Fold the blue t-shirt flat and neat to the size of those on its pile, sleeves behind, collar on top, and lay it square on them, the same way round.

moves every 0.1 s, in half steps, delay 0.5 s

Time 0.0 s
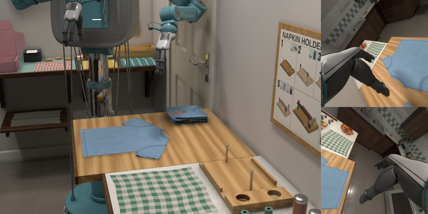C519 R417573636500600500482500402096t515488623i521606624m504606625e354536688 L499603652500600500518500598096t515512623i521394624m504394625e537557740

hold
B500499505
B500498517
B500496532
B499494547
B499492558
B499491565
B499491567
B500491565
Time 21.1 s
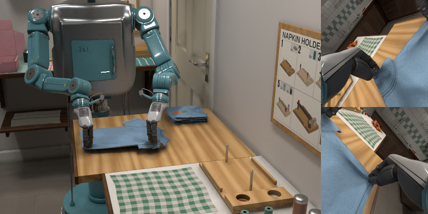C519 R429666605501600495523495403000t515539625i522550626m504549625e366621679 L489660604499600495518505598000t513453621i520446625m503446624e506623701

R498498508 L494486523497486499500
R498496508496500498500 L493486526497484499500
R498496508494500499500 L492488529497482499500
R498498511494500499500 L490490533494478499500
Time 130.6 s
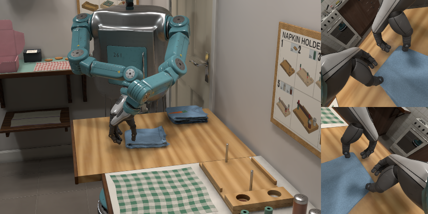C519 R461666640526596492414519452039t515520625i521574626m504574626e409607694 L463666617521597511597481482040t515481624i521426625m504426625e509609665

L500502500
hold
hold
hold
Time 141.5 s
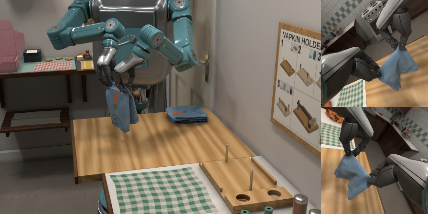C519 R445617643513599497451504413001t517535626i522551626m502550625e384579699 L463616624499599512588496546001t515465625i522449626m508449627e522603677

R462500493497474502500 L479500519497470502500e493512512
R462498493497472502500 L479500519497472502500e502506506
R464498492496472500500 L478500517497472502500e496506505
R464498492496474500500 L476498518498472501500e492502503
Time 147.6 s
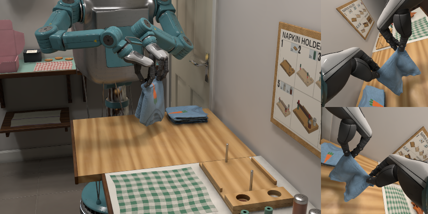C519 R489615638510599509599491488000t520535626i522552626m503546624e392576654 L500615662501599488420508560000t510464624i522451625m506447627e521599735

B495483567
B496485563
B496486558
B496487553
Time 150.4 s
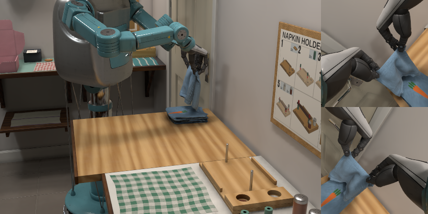C519 R537615681503599513588491547000t522536625i522552626m503545623e448576638 L532616707508599491400508503000t509464624i522452625m506447627e506599779

R508500502502500499500 L507500503501500497500
R517500504502500496500 L516498506500500496500
R525500505502500496500 L523500509500498493500
R528500506503500493500 L524500508499498491500
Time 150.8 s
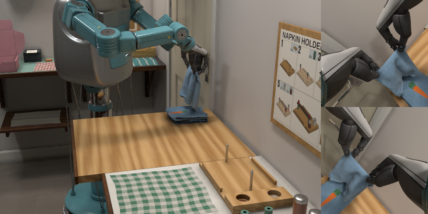C519 R537615681503599513588491547000t522536625i522552626m503545623e448576638 L532616707508599491400508503000t509464624i522452625m506447627e506599779

R529500505505502492500 L526500507499500491500
R529502505505502492500 L529500508499500491500
R529502508503500491500 L530502509501498490500
R529504508505500490500 L528502510501498490500
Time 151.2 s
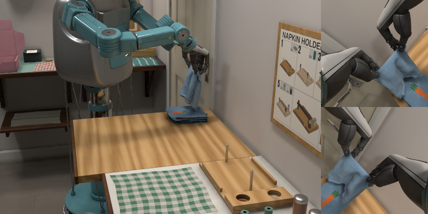C519 R540615682505599515587489547000t522536625i522552626m503545623e450576640 L535616707511599491401511502000t509464624i522451625m506447627e507599780

R528504506505502490500 L525502510500498488500
R527504504505502490500 L524504508500500488500
R525508505505502490500 L523510506500500488500
R521514503505502490500t499539481 L522514505500500488500
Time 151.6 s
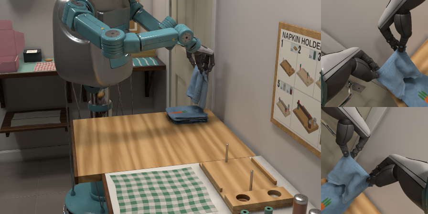C519 R546616684511598518587482546000t522536625i522552626m503545623e453578642 L541616709518598491402518502000t509464624i522451625m506447627e509598783

R518520503505500490500 L520520506500498488500
R518524503506500491500 L516524506500498488500
R517526504505502492500i496472486 L513528506499500491500
R514526503505502492500t498539480i496471485m502493496 L512528504499500491500
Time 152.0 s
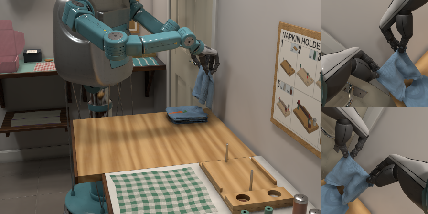C519 R552617685518596521586474545000t522536625i522552626m503545623e455581645 L546617710525596491403526501000t509464624i522451625m506447628e510599785

R510524501503500493500 L509526503500500493500
R507522500503500493500 L507522503500500493500
hold
R500504500 L501506502
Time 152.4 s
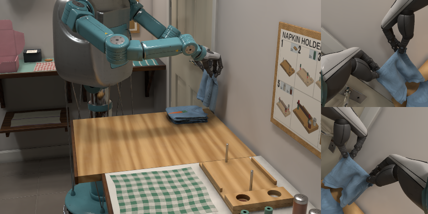C519 R556621686524594525584467543000t522537625i522553626m503545623e455585648 L550621711533594491406533500000t509464624i522451625m506447628e509601788

hold
hold
hold
hold
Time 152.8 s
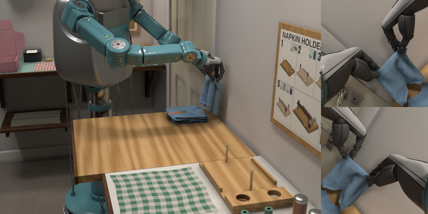C519 R558626686528592527583463542000t522537625i522553626m503544623e455589650 L552626712537592491407537500000t509464624i522451625m506446628e508603789

hold
hold
hold
hold
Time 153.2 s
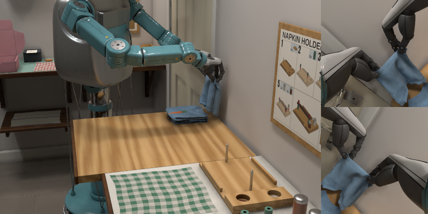C519 R558626686528592527583463542000t522537625i522553626m503544623e455589650 L552626712537592491407537500000t509464624i522451625m506446628e508603789

hold
hold
hold
hold
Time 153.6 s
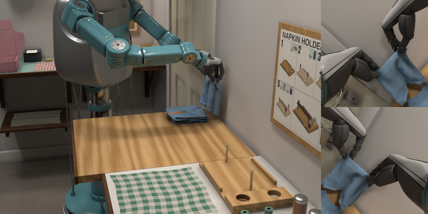C519 R558626686528592527583463542000t522537625i522553626m503544623e455589650 L552626712537592491407537500000t509464624i522451625m506446628e508603789

R499510498 L500508500e503498501
R497518499 L497518499
R494522499 L494522499
R492520498 L490520499
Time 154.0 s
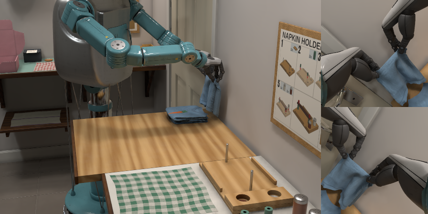C519 R558626686528592527583463542000t522537625i522553626m503544623e455589650 L552626712537592491407537500000t509464624i522451625m506446628e508603789

R487514494 L484514498
R482508495 L481510496
R474504493 L474506493
R466504491e470498472 L467504493
R463504491 L461504492
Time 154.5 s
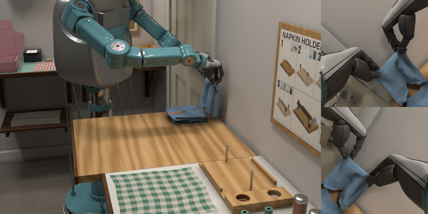C519 R557629686528592527583463542000t522537625i522553626m503544623e454591650 L551629712537592491407537500000t509464624i522451625m506446628e507604789

R463504491 L461504492
R460506490 L463504491
R460506490 L461506492
R460508490 L461508492e490504488
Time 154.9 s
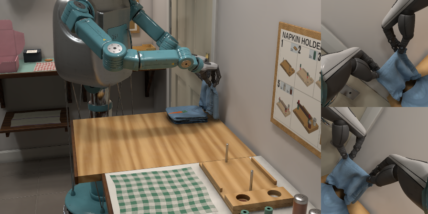C519 R552631685528592527583463542000t522537625i522553626m503544623e449592646 L547631710537592491407537500000t509464624i522451625m506446628e505606788

R463508491 L461508492
R463510491 L464508492
R462512489 L461512492
R462514489 L464516492
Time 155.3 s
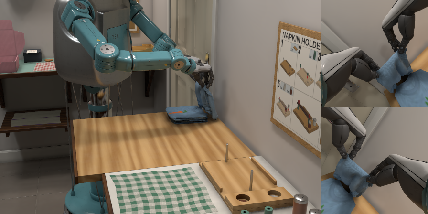C519 R544632683528592527583463542000t522537625i522553626m503544623e442592641 L539632708537592490407537500000t509464624i522451625m506446628e502608786

R463516491498500501500 L464518492501500502500
R466520491498500504500 L466520491500500504500e492500488
R467524493 L467522493e501492487
R470526493498498504500 L470524493500500504500e504490488
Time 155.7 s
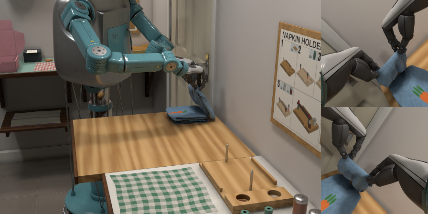C519 R537634681528592527583463542000t522537625i522553626m503544623e434593638 L531634707537592490407537500000t509464624i522451625m506446628e499609783

R471526492498500504500 L472524494500500504500e502492489
R474526493498500504500 L475526495500500504500e496500493
R477528494499498506500 L476526496499500506500e490508495
R480528494497498507500 L478528495500500507500
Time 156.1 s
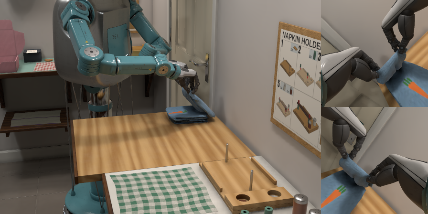C519 R529638680527593526583464542000t522537625i522553626m503544623e428593635 L523638705536593491407536500000t509464624i522451625m506446628e497610781

R481528496 L481528496502502506500
R481526496498500504500 L483526496500502504500
R482524495496500505500 L483524496499500506500
R487522494 L484522498499500506500
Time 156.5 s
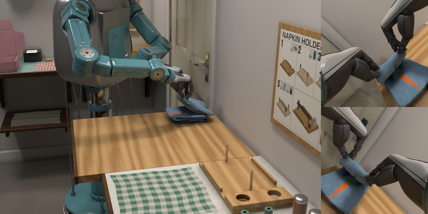C519 R523643678524594525584467543000t522537625i522553626m503544623e424594634 L517643704533594491406533500000t509464624i522451625m506446628e496609779

R488522496498500504500 L487522499500500504500
R489520498498500504500 L489520498
R491516497 L491516497499502503500
R495510496499500503500 L494510499499502503500
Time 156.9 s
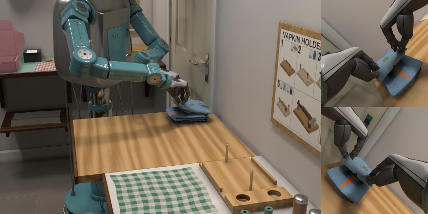C519 R519649677521595523585470544000t522537625i522553626m503544623e422594634 L513649703529595491404529500000t509464624i522451625m506446628e493612778

R499504498
hold
hold
hold
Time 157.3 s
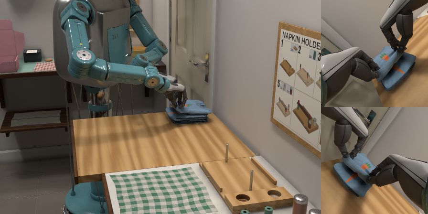C519 R516653677519596522586473544000t522537625i522553626m503544623e421595635 L510654702527596491404527500000t509464624i522451625m506446628e491613778

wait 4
R497502499499498498500 L497500499
R494504499 L493502500
R491504497502500499500 L490504499501498497500
R491504497502500499500 L489506498
R491506497501498497500 L487508499
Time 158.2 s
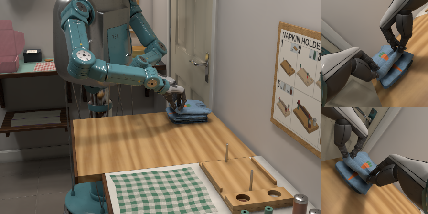C519 R516654677518596522586474544000t522537625i522553626m503544623e421595635 L510655702526596491403526501000t509464624i522451625m506446628e491613778

R489506498501498497500 L487508499499500498500
R489506498 L487506499501498497500
R489506498502500499500 L486506497501498497500
R491506497 L489506498
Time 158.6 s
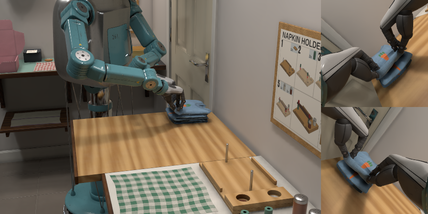C519 R514655676518596522585473545000t522537625i522553626m503544623e420596634 L508655701527596491404527500000t509464624i522451625m506446628e489614777

R493504497501500497500 L492506498
R496502498 L496502500500500500500
hold
hold
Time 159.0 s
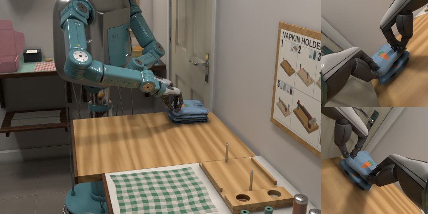C519 R512657676519595523585472545000t522537625i522553626m503544623e418596634 L506657701529595491404529499000t509464624i522451625m506446628e487614775

R500502500 L498502501
hold
hold
hold
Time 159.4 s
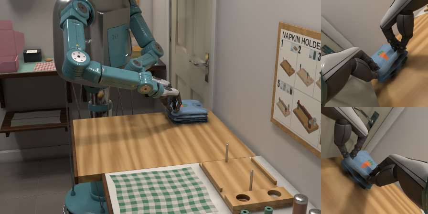C519 R511657675521595523584471545000t522537625i522553626m503544623e416596634 L505657701529595491404529499000t509464624i522451625m506446628e486615775

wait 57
R499502498 L497502499
R495502496t497532485i497477489m502497498 L493502500t510470487i497517491m499513492
R492500495t495513494i499494496m501508501 L491500501t508488496i499499499m498499497
R493500497t493493499i499511500m499521503 L491500501t507506500i500485500m498489498
R495500496t493487499i499512498m500517501 L493502500t506512501i499483501m499488498
R495500496t494485500i499514498m500518501 L494500499t503515501i499484499m500487499
R494500499t498491500i500508499m500508500 L494500499t500508501i499492500m500493500
R494500499t500498500i500503500m500503500 L493500500t500502500i500498500m500498501
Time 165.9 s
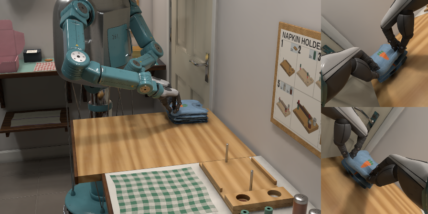C519 R510657675521595523584471545000t522538625i522554627m505547623e416596634 L504657701529595491404529499001t510463624i522449626m505445627e486615775

R494500499 L494500502m500501500
R494500499m500499500 L496498500
hold
R499500498
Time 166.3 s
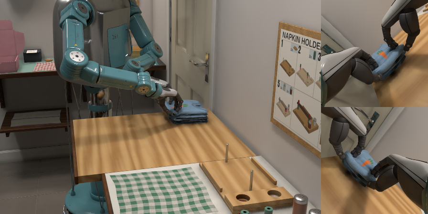C519 R509657674521595523584471545030t514524624i521569625m504569625e414596633 L502657701529595491404529499030t516475625i521431625m504431625e485615775

R499496498 L500496500
R497490499 L497490499e507492496
R498484501 L497484499
R497480499 L497480499
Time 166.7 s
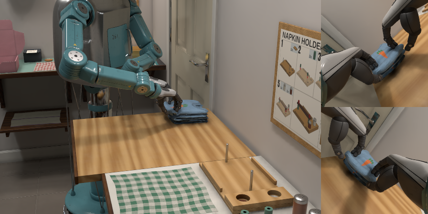C519 R508657674521595523584471545029t515525624i521569625m504568625e414595633 L501657701529595491404529499029t516475624i521431626m504431625e485615775

R499478498 L500478500
R500476500 L500478500
R504476502499498506500e511482491 L503476501500500504500
R507476503495498510500 L507474500499502510500
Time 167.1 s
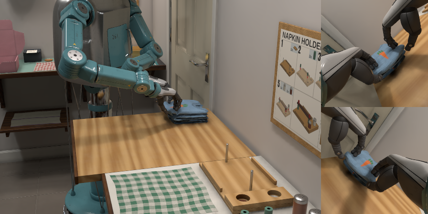C519 R508655674521595523584471545029t515525624i521569625m504568625e413594633 L501655701529595491404529499029t516475624i521431626m504432625e486614774

R515474505493498514500 L517474504499502517500
R522474508492500517500 L525474505499504520500e535482513
R530474507490500518500 L532474506499504520500e546472513
R536476508492500517500 L538476507500502519500e549468514
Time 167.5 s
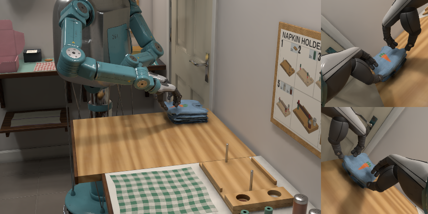C519 R507651674519595523584472546029t515525624i521569625m504568625e413591631 L501650701528596491404528499029t516475624i521431626m504432625e487613774

R538478511492498517500 L539478508499502517500e546468516
R536478512493498514500 L539480508499502517500e538474518
R535480511493500512500 L536482508500502514500
R529486508495500510500 L530486507500502512500
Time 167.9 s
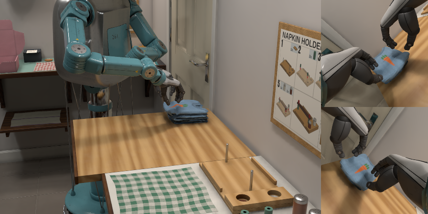C519 R511645675508598517587485548028t515525624i521569625m504568625e421588631 L505645701515598490401515501029t516475624i521431626m504432625e494610776

R518492505 L518492503
hold
R500500500500500500500 L500500500500500500500
hold
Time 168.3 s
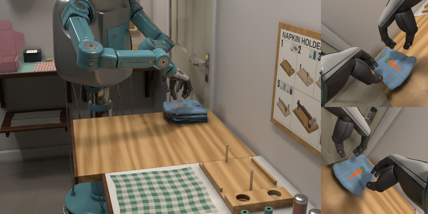C519 R519641677497599512587497549028t515525624i521569625m504568625e433587634 L513641703503599490400503502029t516475624i521431626m504432625e502605780

hold
R500502500501500494500 L499502503500500493500
R499506498503502486500 L499504503503498486500
R501508497504502481500 L499506503504498481500
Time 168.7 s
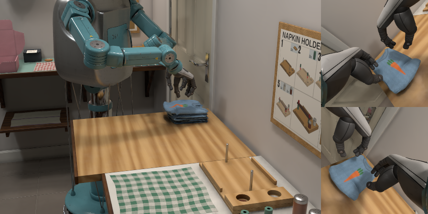C519 R521640677494599511587500549028t515525624i521569625m504568625e436586635 L515640704500599490400500503029t516475624i521431626m504432625e503604781

R501508494506504477500 L499508503505498478500
R501508497508504476500 L499510503504498476500
R501510497507504474500 L499510506504498473500
R501510497506504472500 L499510506506498472500
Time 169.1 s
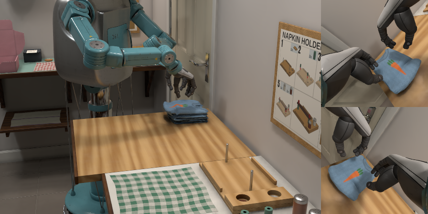C519 R521640677499599512587496548028t515525624i521569625m504568625e434587635 L515640704504599490400505503029t516475624i521431626m504432625e503604780

R500512496506504472500 L499512503504498473500
R501512497507502474500 L499512503505498475500
R502510499506502477500 L500510504504498476500
R502510499506502480500 L500508504503498479500e483512492
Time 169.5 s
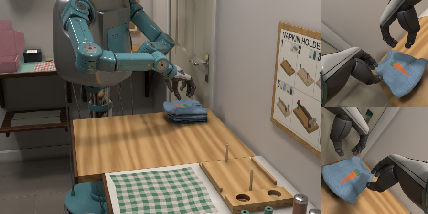C519 R522642677516597516586478545028t515525624i521569625m504568625e427590634 L516642705522597494402522502029t516475624i521431626m504432625e501605779

R502508499504502483500 L499508503504498483500e481514496
R501504497503502491500
L500500500501500497500
R500500500500500500500
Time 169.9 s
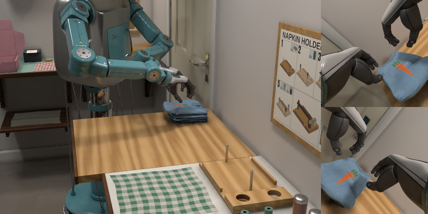C519 R523644676535592520581460542028t515525624i521569625m504568625e421594634 L516644706540592497408540501029t516475624i521431626m504432625e499606776

hold
hold
hold
Lt504498500i500496500m500499501
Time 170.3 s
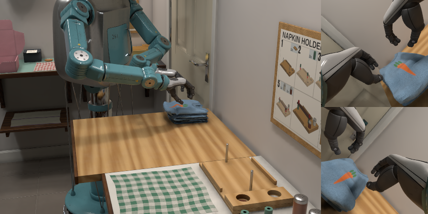C519 R523645676542588522578453540028t515525624i521569625m504568625e419595634 L516645706547588499412547501029t516475624i521431626m504432625e496608776

Lt527486498i501479500m500486504
Lt546466485i503449490m500459502
Lt545449469i505439477m500432487
Lt520442458i504456477m500437476
Lt493452463m500461477
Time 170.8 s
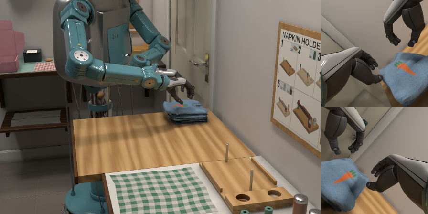C519 R523645676542588522578453540028t515525624i521569625m504568625e419595634 L516645706547588499412547501029t517475625i521430626m504431625e496608776

Lt485473480i501491491m500484487
Lt491491494i501493493m500494493
Lt494497499
Rt504502501i501504501m500501501 Lt497498499m500500499
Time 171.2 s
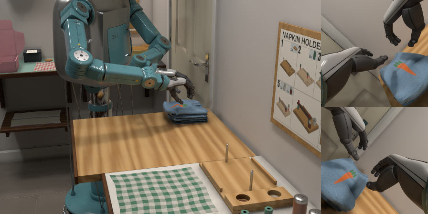C519 R523645676542588522578453540028t515525624i521569625m504568625e419595634 L516645706547588499412547501043t572424595i526368608m504364617e496608776

Rt528515497i502521501m500514504 Lm500501500
Rt547534485i503546493m500540503 Lm500501500
Rt545551468i505563476m500568487 Lm500496495
Rt519558458i504548475m500563476 Lt501500500
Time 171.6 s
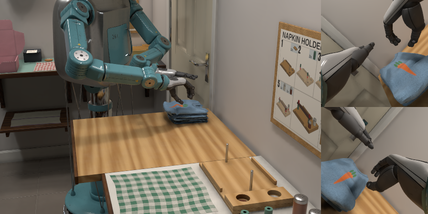C519 R523645676542588522578453540028t515525624i521569625m504568625e419595634 L516645706547588499412547501030t558398575i527357597m504349605e496608776

Rt493548462i502522483m501537479
Rt485527480i500506494 Lt499500500
Rt492509494i500505494m500507493 Lt497499500
Rt495503500m500505495 Lt496499500
